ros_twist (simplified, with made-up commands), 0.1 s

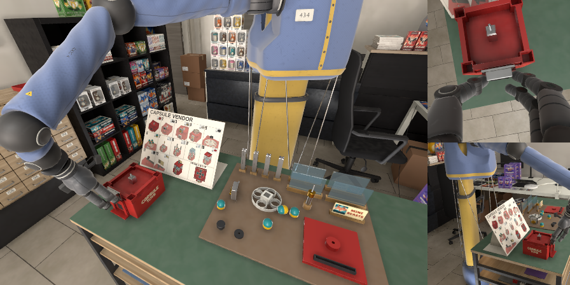R 618 -802 122, -32 15 -94, 63 77 -9, 40, tips 0 -33 177, 15 35 179, -15 25 177. Base. Camera 1083 -393 650, -84 -4 -55, -3 100 -2

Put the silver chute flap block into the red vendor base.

twist: {linear: {x: -0.001, y: -0.006, z: -0.013}, angular: {x: 0.00, y: 0.00, z: 0.00}}
gripper: {position: 0.025}
thumb: {thumb_x: 0.000, thumb_y: 0.000, thumb_z: 0.000}
index: {index_x: 0.000, index_y: 0.000, index_z: 0.000}
middle: {middle_x: 0.000, middle_y: 0.012, middle_z: -0.001}
cmd_vel: {linear: {x: 0.001, y: 0.001}, angular: {z: 0.01}}
